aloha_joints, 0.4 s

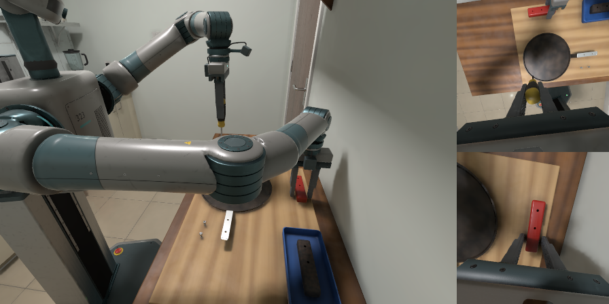R joints 87 15 -90 60 -92 88 -29, 755 -98 29, 0 0 -100, 97 -26 0, 46. L joints 123 27 -99 108 119 -87 65, 509 81 265, 0 0 -100, -24 -97 0, 29. Torso joints 605. Base. Camera 455 -623 505, 9 87 -49, 99 -12 -2
[2.138, 0.469, -1.736, 1.892, 2.078, -1.516, 1.128, 0.22, 1.526, 0.256, -1.568, 1.055, -1.608, 1.543, -0.506, 0.36, 0.605, 0.000, 0.000, 0.000]

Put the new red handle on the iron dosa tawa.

[2.139, 0.469, -1.736, 1.892, 2.078, -1.517, 1.128, 0.00, 1.524, 0.255, -1.568, 1.053, -1.609, 1.541, -0.507, 0.05, 0.605, 0.000, 0.000, 0.000]
